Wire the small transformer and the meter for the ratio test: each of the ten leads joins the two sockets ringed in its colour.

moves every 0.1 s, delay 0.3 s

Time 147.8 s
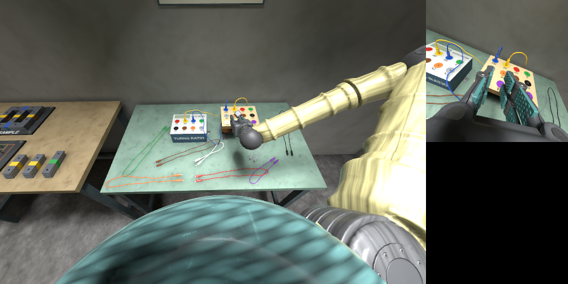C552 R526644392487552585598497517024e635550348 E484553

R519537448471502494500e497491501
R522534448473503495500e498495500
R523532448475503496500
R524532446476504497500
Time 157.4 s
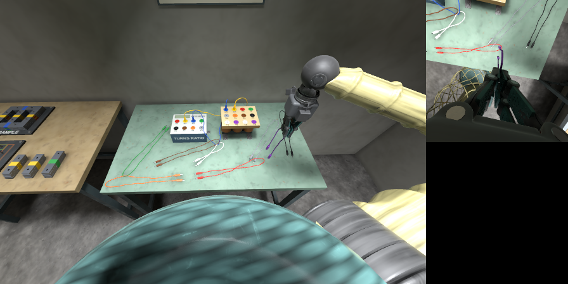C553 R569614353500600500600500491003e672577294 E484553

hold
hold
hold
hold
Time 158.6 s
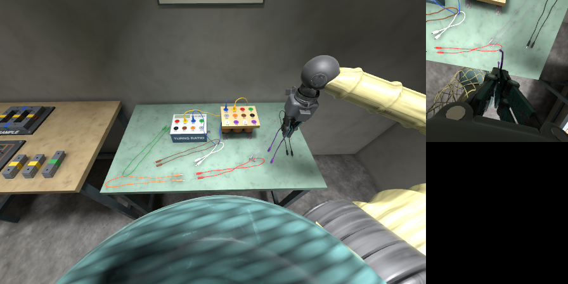C553 R569614353500600500600500491003e672577294 E484553

hold
hold
hold
hold
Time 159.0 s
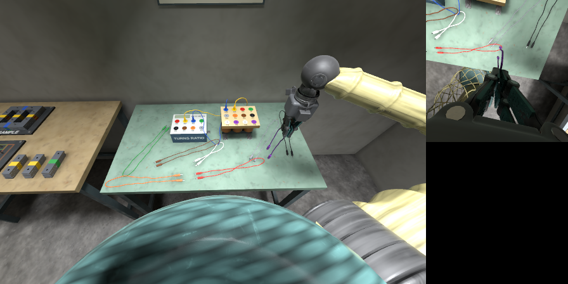C553 R569614353500600500600500491003e672577294 E484553

hold
hold
hold
hold
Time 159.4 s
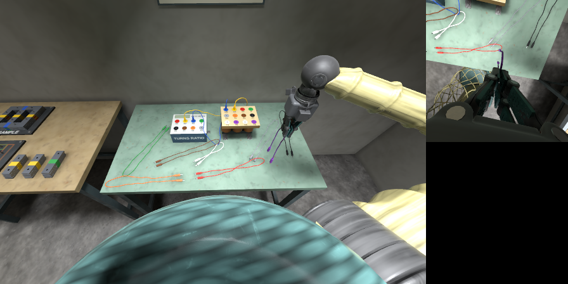C553 R569614353500600500600500491003e672577294 E484553

hold
hold
hold
hold
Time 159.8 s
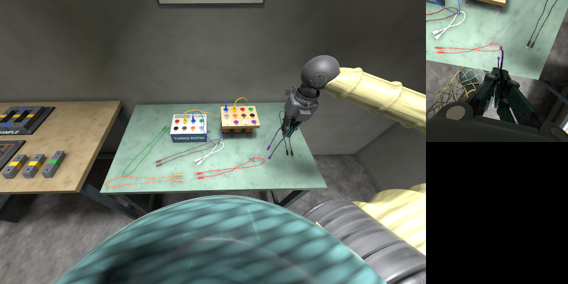C553 R569614353500600500600500491003e672577294 E484553

hold
hold
hold
hold
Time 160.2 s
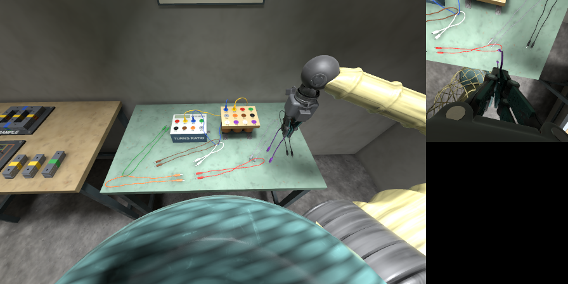C553 R569614353500600500600500491003e672577294 E484553

hold
hold
hold
hold
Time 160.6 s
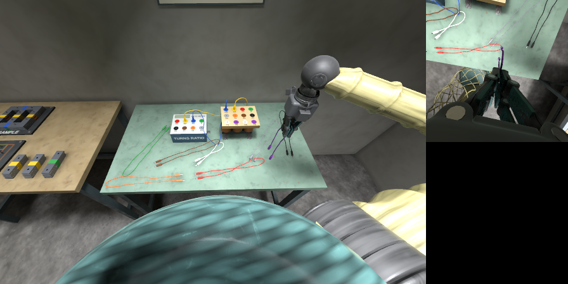C553 R569614353500600500600500491003e672577294 E484553

hold
hold
hold
hold
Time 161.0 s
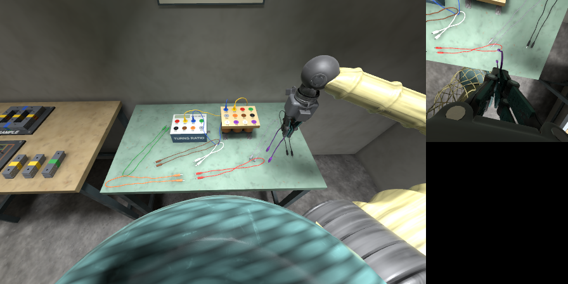C553 R569614353500600500600500491003e672577294 E484553

hold
hold
hold
hold
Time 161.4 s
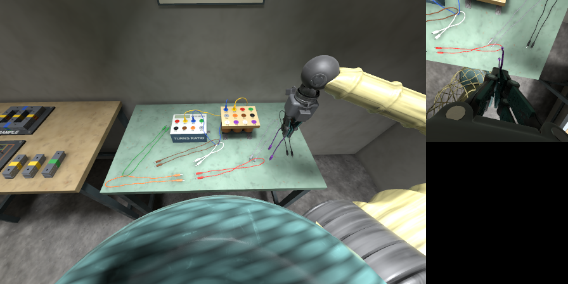C553 R569614353500600500600500491003e672577294 E484553

hold
hold
hold
hold
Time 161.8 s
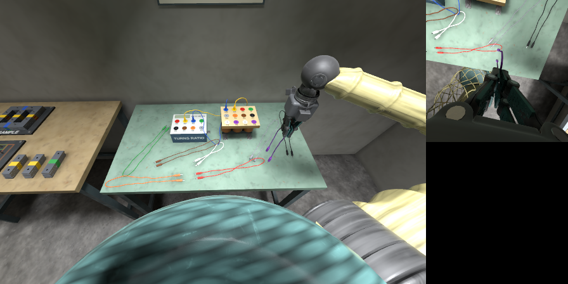C553 R569614353500600500600500491003e672577294 E484553

hold
hold
hold
hold
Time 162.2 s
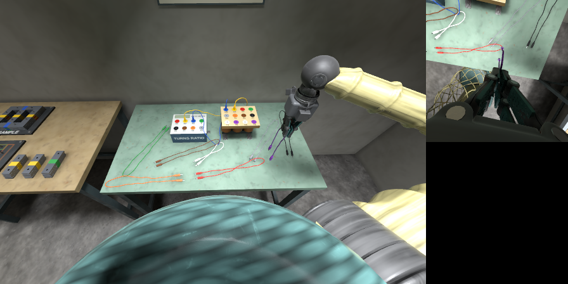C553 R569614353500600500600500491003e672577294 E484553

hold
hold
hold
hold
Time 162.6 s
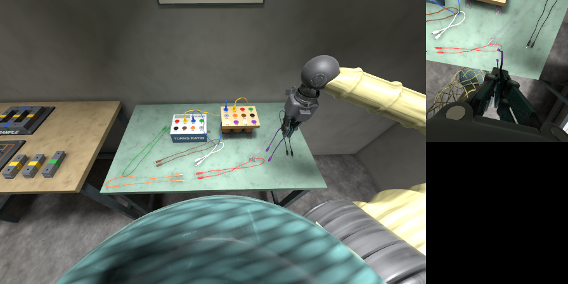C553 R569614353500600500600500491003e672577294 E484553

hold
hold
hold
hold
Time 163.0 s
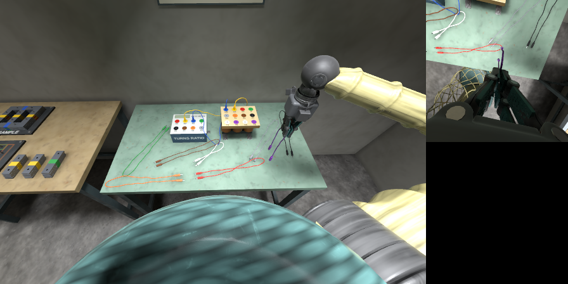C553 R569614353500600500600500491003e672577294 E484553

hold
hold
hold
hold
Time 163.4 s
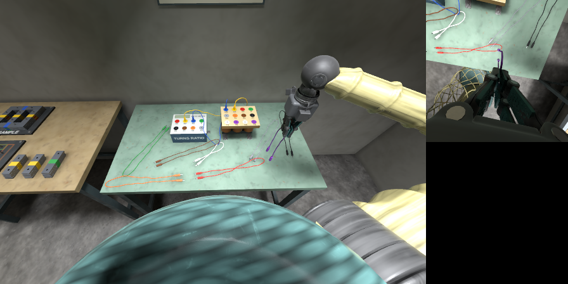C553 R569614353500600500600500491003e672577294 E484553

hold
hold
hold
hold
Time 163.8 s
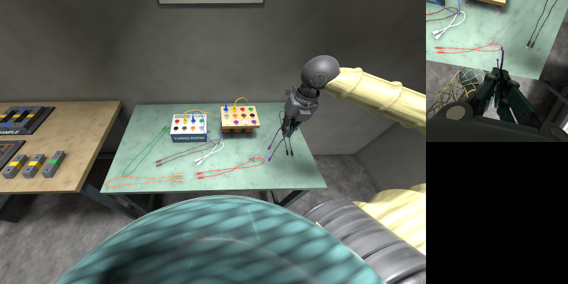C553 R569614353500600500600500491003e672577294 E484553

hold
hold
hold
hold
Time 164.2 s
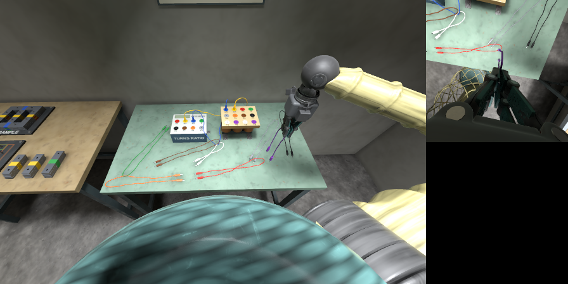C553 R569614353500600500600500491003e672577294 E484553

hold
hold
hold
R501499502
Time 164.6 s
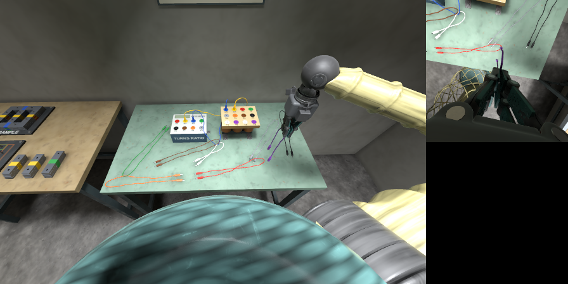C553 R569614353500600500600500491003e672577294 E484553

R504499505
R507500510
R510500513
R513500516
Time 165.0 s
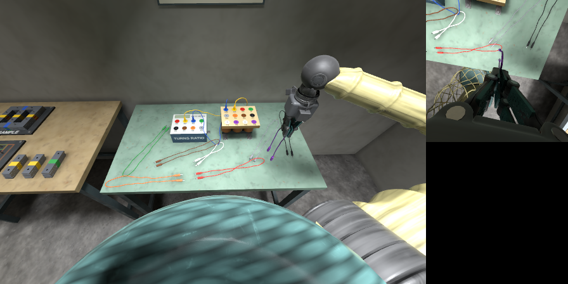C553 R569614353500600500600500491003e672577294 E484553

R515500519
R517500521
R517500521
R517499521
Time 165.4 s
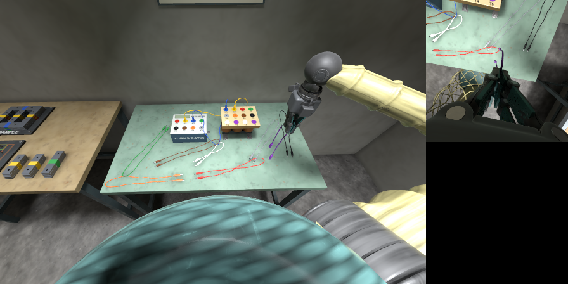C553 R574614359499600499600501491003e672579293 E484553

R516499520
R514499517
R511500514
R508500510
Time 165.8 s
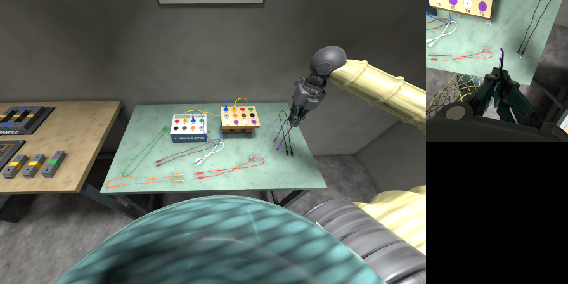C553 R582614369499600499600501491003e672580292 E484553

R505500507
R502503503
R500508500
R499517499
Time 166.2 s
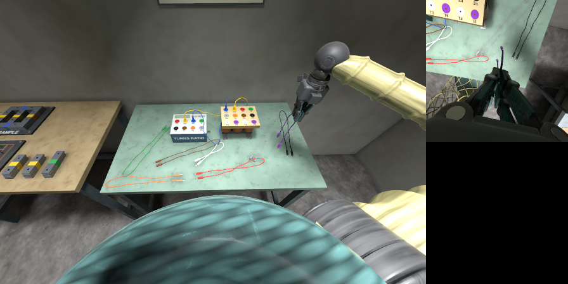C553 R587615374499600499600500491003e672580293 E484553

R499525499500501500500
R500532499500503500500e502505494
R501536499500504500500
R502537497500505500500
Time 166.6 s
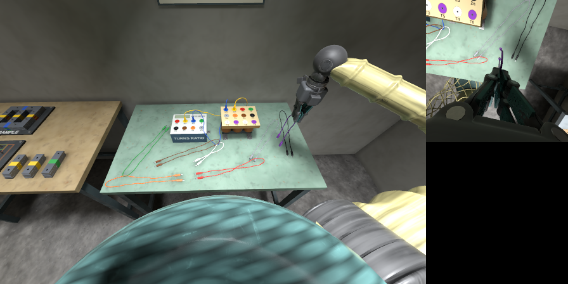C553 R587620375500600500600500491003e672581292 E484553

R503536497501506500500
R505537495501507500500
R508536493501509500500
R515539488500510500500
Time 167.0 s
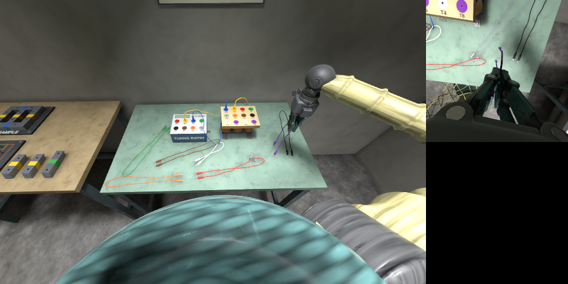C553 R588636374500600499599500484003e673584289 E484553

R521538483500511500500
R527537478500513499500
R531535474500514499500
R533534473500514499500e495544445
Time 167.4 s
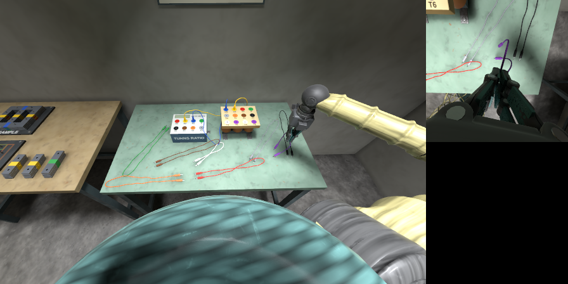C553 R594653371499600500596501471003e674596278 E484553

R533535473500513499500e493537446
R531536476500511499500e493526452
R530539477500510499500
R526539479500508499500
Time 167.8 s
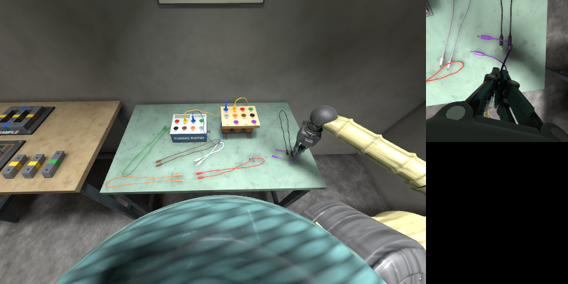C553 R605667361499600500589500454003e673610261 E484553

R521537482500506499500
R515530488e494510480
R509522492500501500500e495508487
R505514496
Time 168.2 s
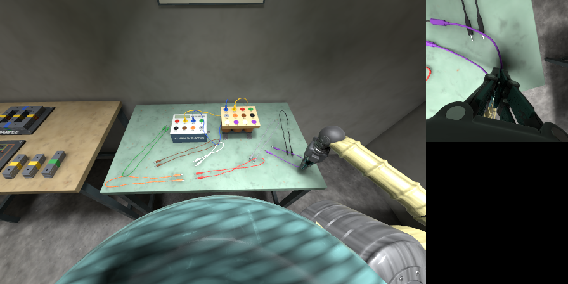C552 R620686350500600500580500440003e668621239 E484553

R502507498
hold
hold
hold
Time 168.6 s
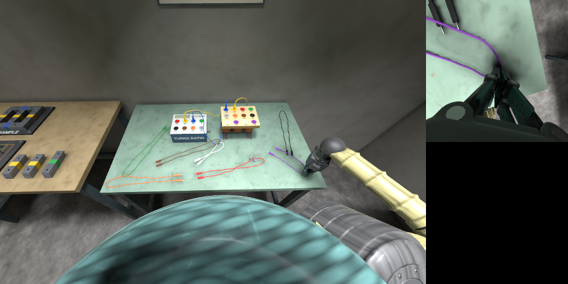C553 R624694347500600500579500438003e667623236 E484553

hold
hold
R498495499
R495488498500502500500
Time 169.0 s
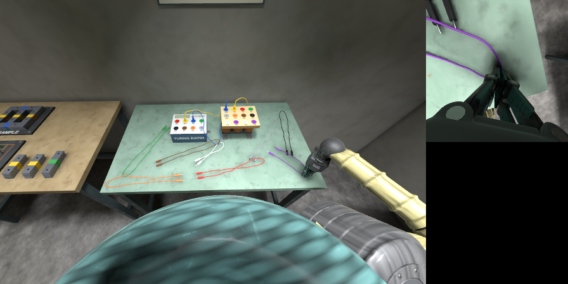C553 R624695347500600500579500438003e667623236 E484553

R487481496500506500500
R479478495500510500500
R470482493500514500500e497509504
R465491492500517500500e495513507
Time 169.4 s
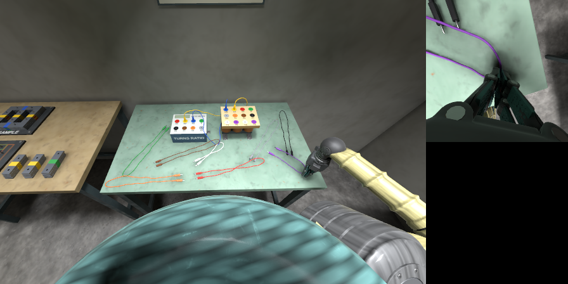C553 R622691346500600500577500437003e667623235 E484553

R464502493500518500500e494515509
R466512495500518500500e493516511
R475520498500514500500e493516509
R484523500500509501500e494514505
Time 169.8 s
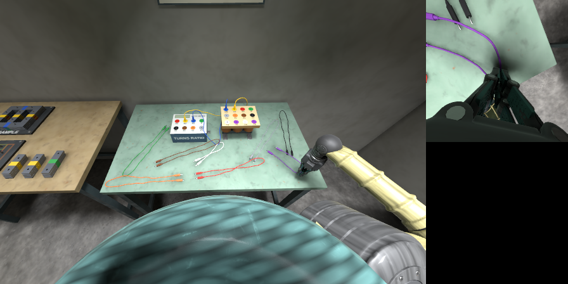C553 R609685343500600501561500421003e665627238 E484553

R492519501e496509502
R497512501500502501500e497505500
R499505500500501500500e499502500
hold
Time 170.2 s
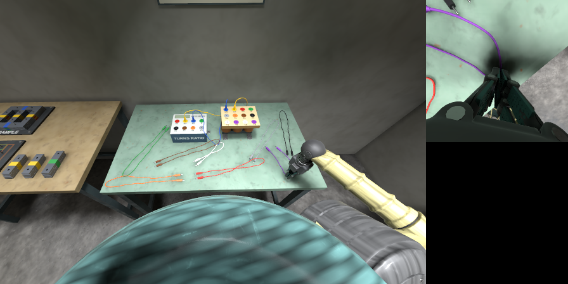C553 R600693343501600500547500412003e664632241 E484553

hold
hold
hold
R500499500500500500521
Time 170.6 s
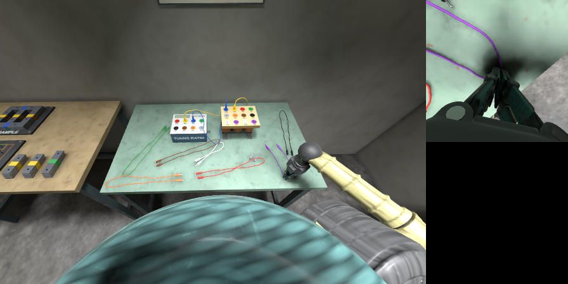C553 R599696343500600500545500411003e663634241 E484553

hold
R500500500
hold
hold
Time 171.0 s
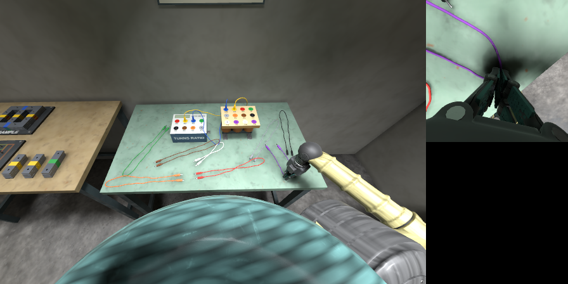C553 R599696343500600500545500411015e663633241 E484553

hold
R499492500
R499484500500498500500
R500480501500487500500
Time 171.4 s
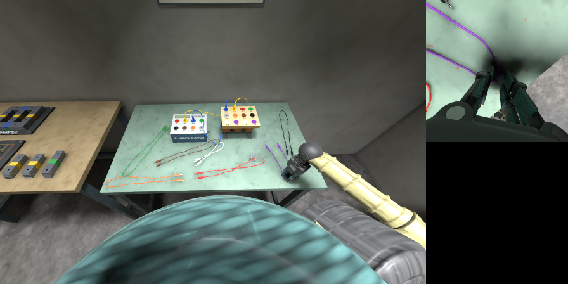C553 R599696343500600500545500411024e663633241 E484553

R500481501500474500500e511478509
R499485501500464500500e513472511
R498489502500457500500e514469514
R496490502500454500500e513468517
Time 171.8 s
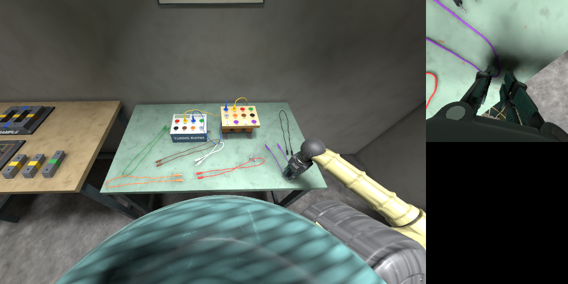C553 R599689343500600500562500421024e666627243 E484553

R493490503500454500500e511471518
R491491504500454501500e509472521
R488491505500453501503e508474523
R485491505500453500500e507474527
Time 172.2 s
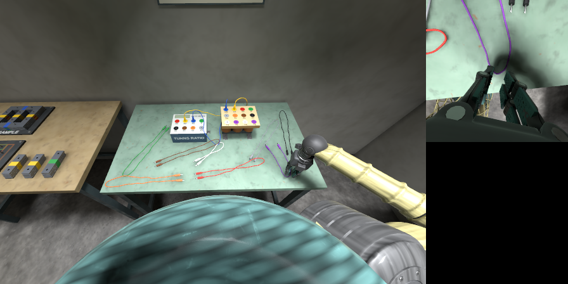C553 R598685344500600500595500469024e671617248 E484553

R482490507500453500503e506472532
R477490508500452501500e504471537
R474490509501452501500
R471491510501452501500
